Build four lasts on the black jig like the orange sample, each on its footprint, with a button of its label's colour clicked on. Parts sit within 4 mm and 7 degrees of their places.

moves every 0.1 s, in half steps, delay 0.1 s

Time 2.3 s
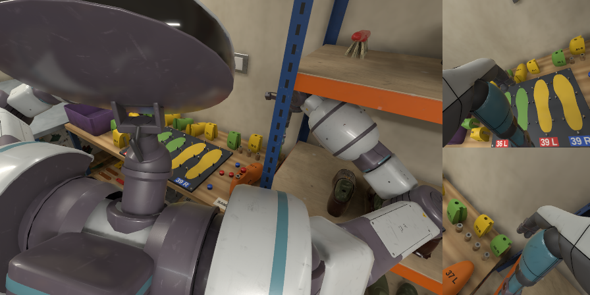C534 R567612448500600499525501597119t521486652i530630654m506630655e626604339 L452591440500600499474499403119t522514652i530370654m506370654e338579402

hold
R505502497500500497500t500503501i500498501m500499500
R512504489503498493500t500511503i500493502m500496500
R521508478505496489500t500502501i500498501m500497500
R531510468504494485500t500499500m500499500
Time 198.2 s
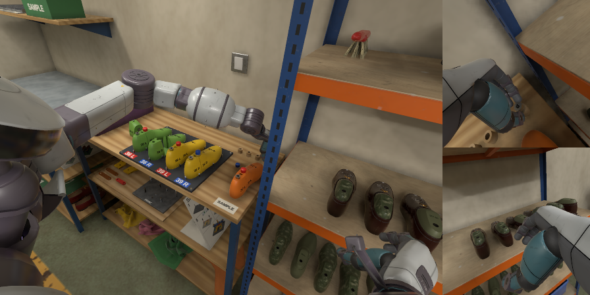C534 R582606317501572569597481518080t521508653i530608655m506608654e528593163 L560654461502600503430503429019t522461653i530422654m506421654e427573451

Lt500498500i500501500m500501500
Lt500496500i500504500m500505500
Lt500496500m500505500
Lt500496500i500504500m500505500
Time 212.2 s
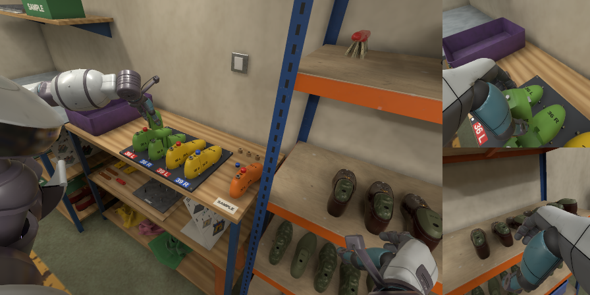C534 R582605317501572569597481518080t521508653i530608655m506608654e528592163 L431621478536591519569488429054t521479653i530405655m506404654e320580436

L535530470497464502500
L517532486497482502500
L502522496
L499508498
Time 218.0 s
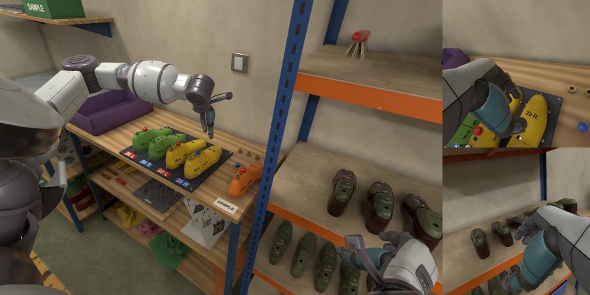C534 R582605317501572569597481518080t521508653i530608655m506608654e528592163 L496621459512599497516495401041t522472653i530412654m506410654e380562456

L624530472506548513500t499502501i500502501m500503501e606494494
L609554475507542510500t499505502m500503501
L578580482505530507500t500501500i500499500m500501500
L545592491502518503500t501486497i500509498m500504499
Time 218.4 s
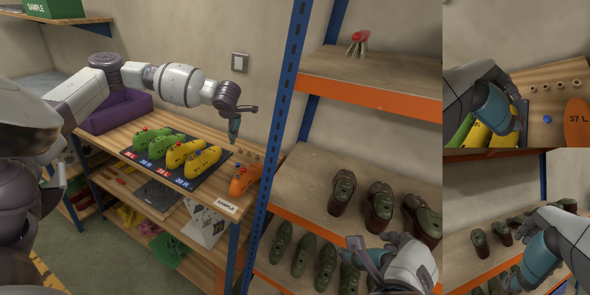C534 R582605317501572569597481518080t521508653i530608655m506608654e528592163 L521626453500600499483499401032t521468653i530417655m506415654e403560455

L518580497502510499500t500500501i500501500m500501500e516532501
L504558499t500495499i500504499m500502499e506520501
L499528498500500497500t499506502i500496501m500500501
L499510498t500504501
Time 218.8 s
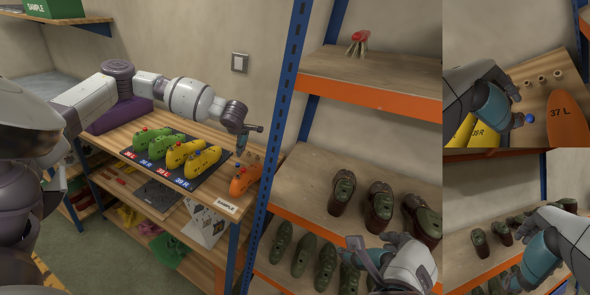C534 R582606317501572569597481518080t521508653i530608655m506608654e528593163 L527642452498600500474500403024t522463653i530420654m506417654e409566455

L500502500
hold
hold
hold
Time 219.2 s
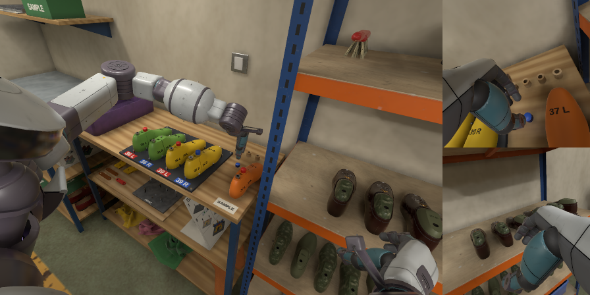C534 R582605317501572570597481518080t521508653i530608655m506608654e528593163 L527643452499600500474500403029t522467653i530417655m506417655e409567455

L500522500
L499544498t500499500i500501500m500501500
L499566498e506526501
L501566502i500502500m500501500e507522500
L500552503t500499500i500501500m500501500
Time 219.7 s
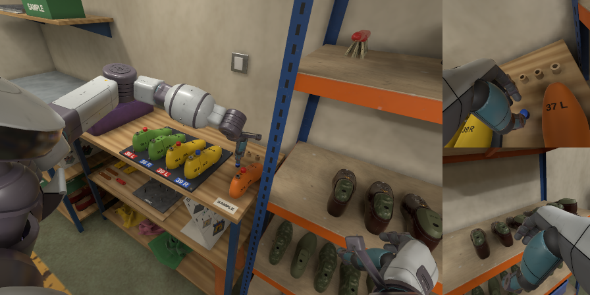C534 R582605317501572570597481518080t521508653i530608655m506608654e528592163 L526650452499600500474500403028t522466653i530418655m506418655e410570455

L498532501
hold
hold
hold
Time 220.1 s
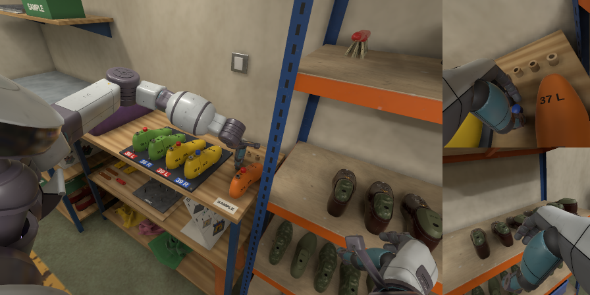C534 R582606317501572570597481518080t521508653i530608655m506608654e528592163 L526658452499600500474500403026t522465653i530419655m506419655e411573455

L500500500t500496500i500504500m500504500
Lt500495500i500505500m500505500
Lt500495500i500505500m500505500
Lt499495500i500505500m500505500
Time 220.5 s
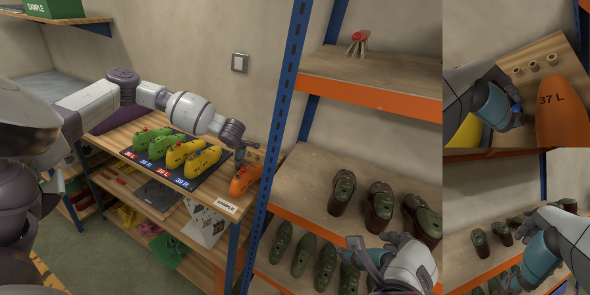C534 R582605317501572570597481518080t521508653i530608655m506608654e528592163 L526658452499600500474500403020t522462653i530422655m506422655e411573455

Lt499498500i500506500m500505500
Li500501500m500501500
Lt501494498i500503499m500501499
Lt501488497i500505498m500502499
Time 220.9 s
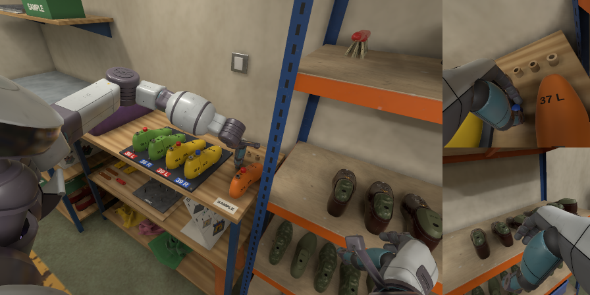C534 R582605317501572570597481518080t521508653i530608655m506608654e528592163 L526658452499600500474500403015t521461654i530426655m506426655e411573455

Lt501486496i500508497m500504498
Lt501488496
Lt501488496i499509497m501505498
hold
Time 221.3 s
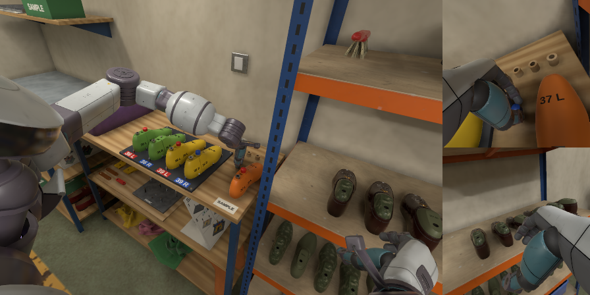C534 R582605317501572570597481518080t521508653i530608655m506608654e528592163 L526658452499600500474500403012t522458653i530426655m505426655e411573455

Lt501488497i499508498
hold
hold
L500478500
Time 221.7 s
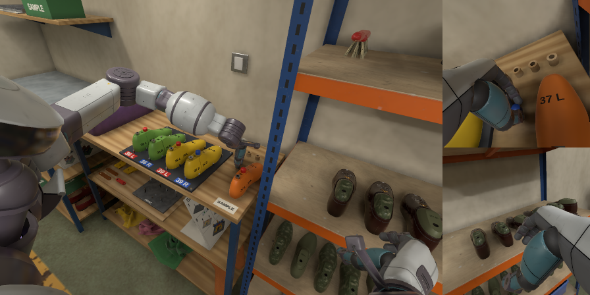C534 R582605317501572570597481518080t521508653i530608655m506608654e528592163 L526658452499600500474500403012t521458653i530426655m506426655e411573455

L500452500
L497416500e484464501
L488394501e478452500
Re500502500 L466386507500498500500e455452502
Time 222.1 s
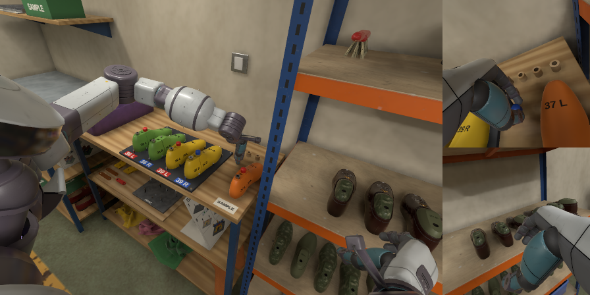C534 R582605317501572570597481518080t521508653i530608655m506608654e528592163 L526649452499600500474500403012t521458653i530426655m506426655e410570455

L436396513500496500500e430460505
L400432521498492501500
L380460528498490501500
L370488530498490501500
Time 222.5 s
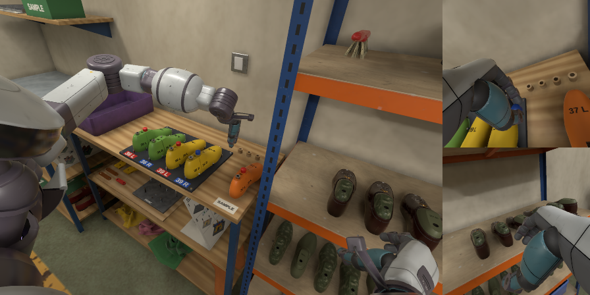C534 R582605317501572570597481518080t521508653i530608655m506608654e528592163 L515629454500600501477501403012t521458653i530426655m506426655e396562456

L367496530500490503500e370514496
L366502528500490503500e370520488
L367502527500490503500e370524481
L366504528498490501500e371532473
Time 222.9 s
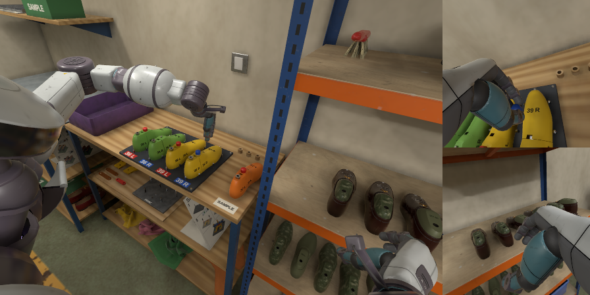C534 R582605317501572570597481518080t521508653i530608655m506608654e528592163 L488627460499600500484500401012t521458653i530426655m506426655e369565455

L366502528500488500500e373534465
L367500530501488502500
L370502527500490503500
L379502526498492501500
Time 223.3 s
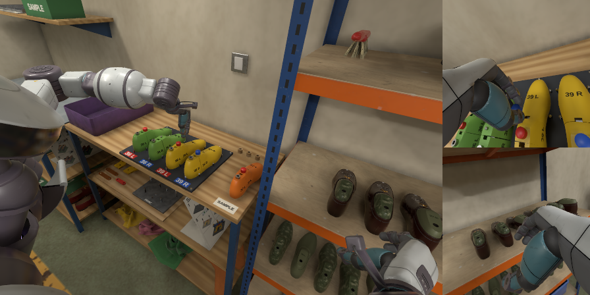C534 R582605317501572570597481518080t521508653i530608655m506608654e528592163 L461627466500600500492500400012t521458653i530426655m506426655e342572448

L391504522498492501500
L425512516501494502500
L460520509501496502500
L488516504
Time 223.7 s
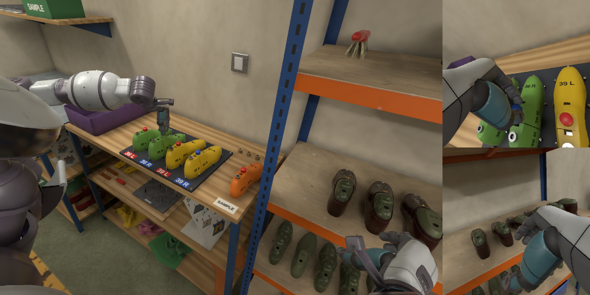C534 R582605317501572570597481518080t521508653i530608655m506608654e528592163 L439628470499600500497500400012t521458653i530426655m506426655e322580438

hold
hold
L500500500
hold
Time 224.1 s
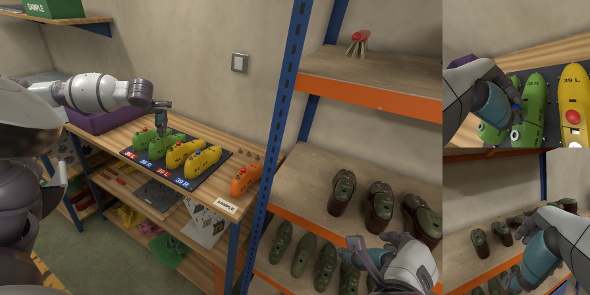C534 R582605317501572570597481518080t521508653i530608655m506608654e528592163 L437630471499600500497500400012t521458653i530426655m506426655e321580437

L500506500
L500510500
L500512500
L500510500
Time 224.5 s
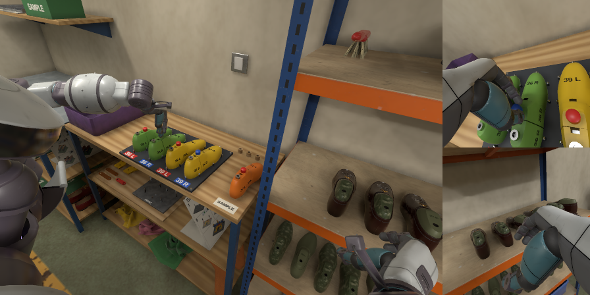C534 R582605317501572570597481518080t521508653i530608655m506608654e528592163 L437631471499600500497500400012t521458653i530426655m506426655e321580437

L499510498
L500510500
L500508500
hold
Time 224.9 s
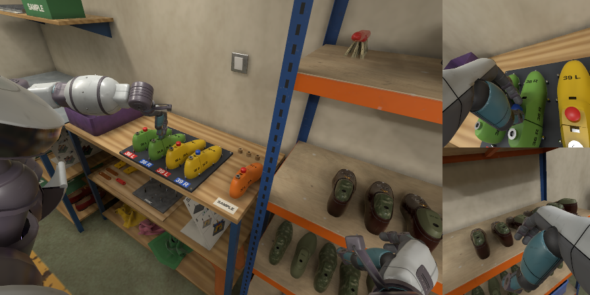C534 R582605317501572570597481518080t521508653i530608655m506608654e528592163 L437633471499600500497500400012t522458653i530426655m506426655e321580437

hold
L500500500t502491498i500506498
Lt501497499i500502499m500501499
Lt499500500i500499500m500499500
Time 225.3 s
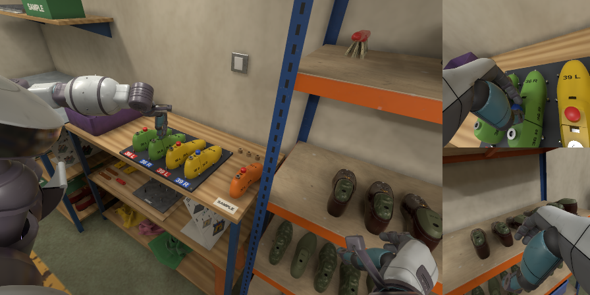C534 R582605317501572570597481518080t521508653i530608655m506608654e528592163 L437633471499600500497500400012t522459653i530426655m506426655e321580437

Lt499500500
Lt500501500i500499500m500499500
L500498500m500499500
Lt500503500i500497500m500497500
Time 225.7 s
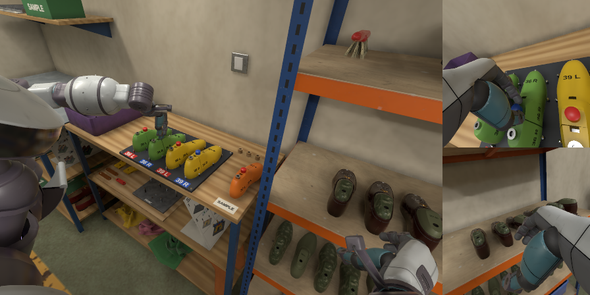C534 R582605317501572570597481518080t521508653i530608655m506608654e528592163 L437633471499600500497500400016t521460654i530425655m506424655e320580437

L500496500t500506500i499492500m500493500
L500486500t500505500i500494500m500495500
L500478500t500496500i500504500m500503500
L500480500t500493500
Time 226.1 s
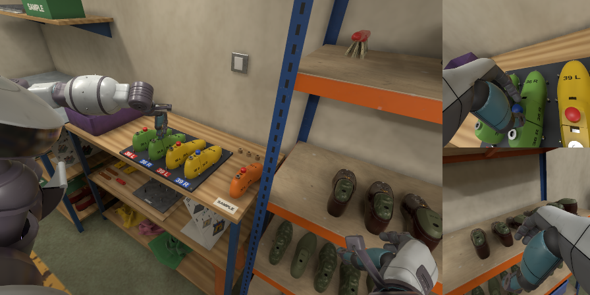C534 R582605317501572570597481518080t521508653i530608655m506608654e528592163 L437632471499600500498500400027t521465654i530418655m506418655e320580437

L500488500t500493500i500507500m500506500
Lt500494500i500507500m500506500
L500502500t500495500i500507500m500506500
Lt500494499i500507499m500506499
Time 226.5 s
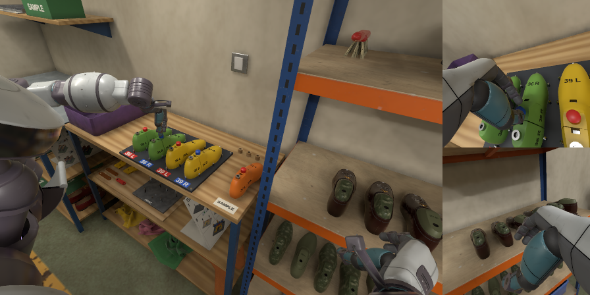C534 R582605317501572570597481518080t521508653i530608655m506608654e528592163 L437629471499600500497500400011t522458654i530427655m506426655e321580437

L500504500t500494499i500507499m500506499
Lt500495500m500505500
L500504500i500502500m500504500
L500512500t500497499i500503499m500501500
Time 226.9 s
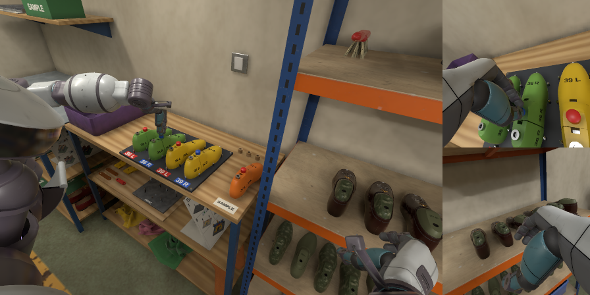C534 R582605317501572570597481518080t521508653i530608655m506608654e528592163 L437630471499600500497500400000t522451653i530435655m506433654e321580437

L500522500t501485495i499510496m500505498
L500528500t502482493i499513495m500505498
L502532499t503474489i499520492m501507497
L500534500t502479492i499517494m501505499
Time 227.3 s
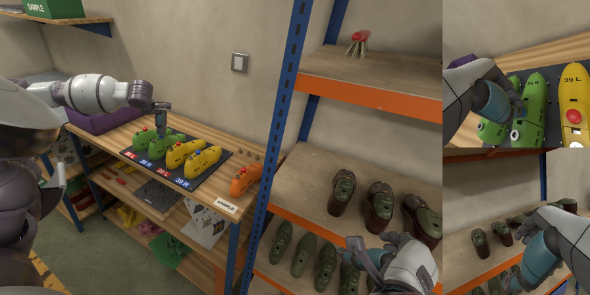C534 R582605316501572570597481518080t521508653i530608655m506608654e528592163 L437631471499600501498501400000t521449653i530435655m505437653e321580437

L500534500t502484494i499514495m501503499
Lt501489496i499510496m500502500
Lt500493498i500507498m500500501
L500530500t500495498i500505498
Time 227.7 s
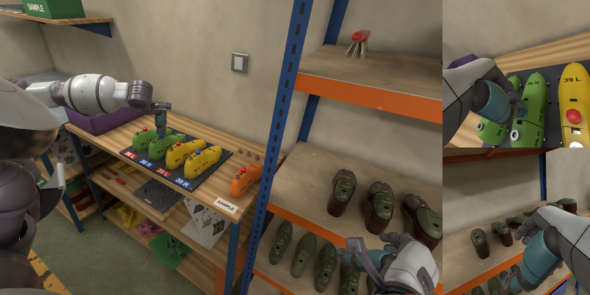C534 R582605316501572570597481518080t521508653i530608655m506608654e528592163 L437631471499600501497501400000t521449653i530436655m506437652e321580437

L501512502
L501490502
L501470502t501496499i500499500m500498502
L500450500t501500499i500494500m500495501e503500500
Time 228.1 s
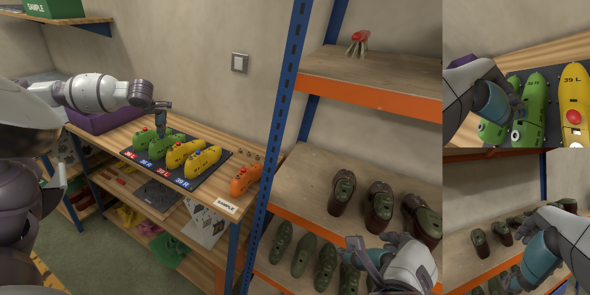C534 R582606317501572569597481518080t521508653i530608655m506608654e528592163 L437630471499600500497500400000t520452653i530439654m506437653e321580437

L500426497t501502500i500491501m500493501e508498504
L504406492t501499500i500497499m500498500e514492510
L518396477498504501500t501502501i500496500m500497501e527482518
L533402460498510501500t500502500m500498500
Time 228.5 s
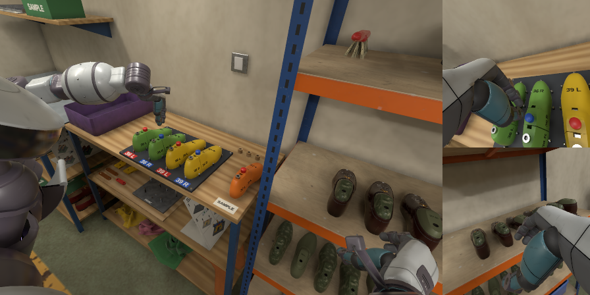C534 R582605317501572570597481518080t521508653i530608655m506608654e528593163 L438614470499600500497500400000t521452653i530432655m506432654e322579438

L550426436500514500500t500506500i500494500m500495500
L561454420500516500500t500501500i500499500m500499500
L566480413498518501500t500503500i500497500m500497500
L567492411498520501500m500499500e562462525
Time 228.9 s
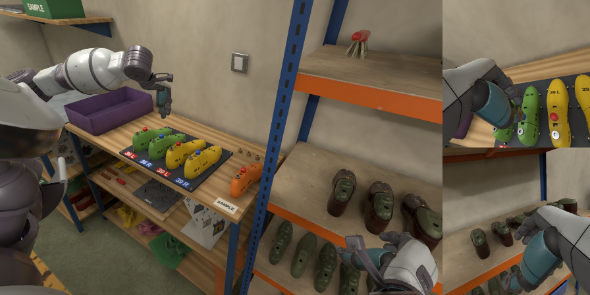C534 R582605317501572570597481518080t521508653i530608655m506608654e528593163 L450600455499600500486500401007t521456653i530428655m506428655e334572445

L567500411500520500500t500505500i500495500m500495500
L566500413499518498500t500501500i500499500m500499500
L566502413497518500500t500504500i500497500m500496500
L569500413497518500500t500502500i500499500m500499500
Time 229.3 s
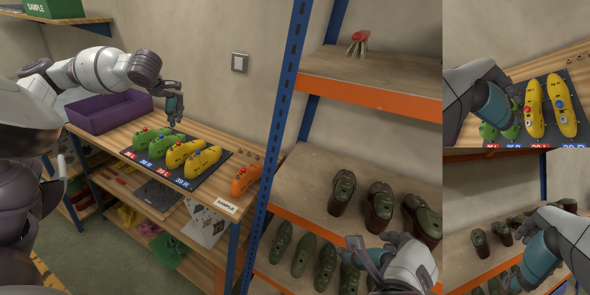C534 R582605317501572569597481518080t521508653i530608655m506608654e528592163 L461600439499600500474500403013t521459653i530425655m506425655e345566449

L569500413499518498500t500505500i500495500m500496500e584456519
L566502413499518498500t500501500i500498500m500499500
L562500418499518498500t501504500i500496500m500496500
L556500427499516498500t501501500i500499500m500498500
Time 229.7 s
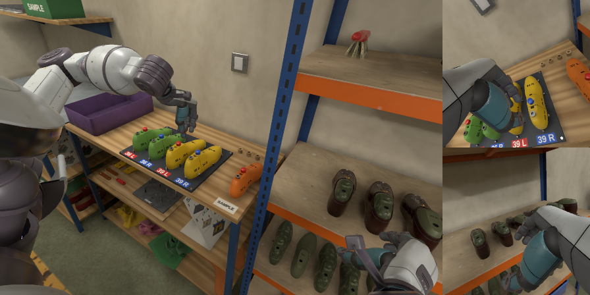C534 R582605317501572569597481518080t521508653i530608655m506608654e528592163 L476600419500600500461500408021t521463653i530421655m506421655e367556454

L541500444500512500500t500504500i500496500m500496500e562474505
L528500463500508500500t500507500i500493500m500493500e544480501
L513500481e518490502
L504500495497502500500
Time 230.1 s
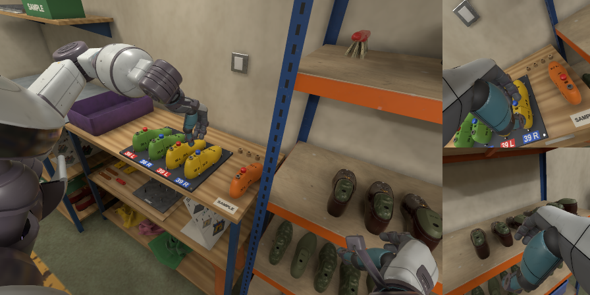C534 R582605317501572569597481518080t521508653i530608655m506608654e528592163 L483600411500600501455501411033t521468653i530415655m506415655e376552454

L498500501
hold
L500500500
hold
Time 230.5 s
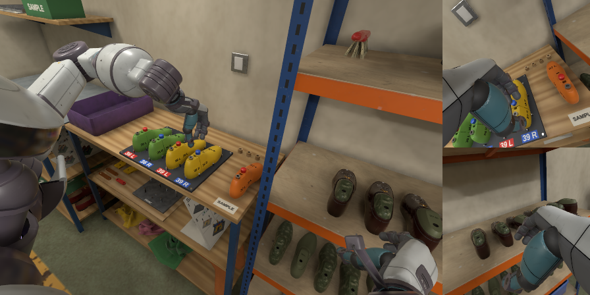C534 R582605317501572570597481518080t521508653i530608655m506608654e528592163 L483600410500600500455500411037t521471653i530413655m506413655e377552454

hold
hold
hold
hold
